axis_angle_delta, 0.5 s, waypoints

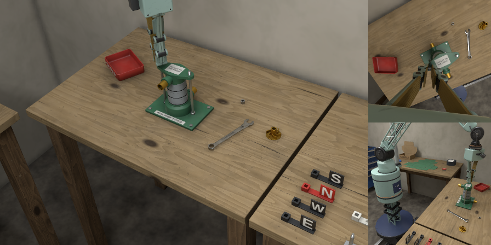R 860 62 187, 0 0 -100, -55 -83 0, 12. Camera -50 -753 997, 58 48 -66, 58 -81 -8

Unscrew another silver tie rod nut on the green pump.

rotation: 0.00 0.00 1.00 24.5; gripper: 2.3
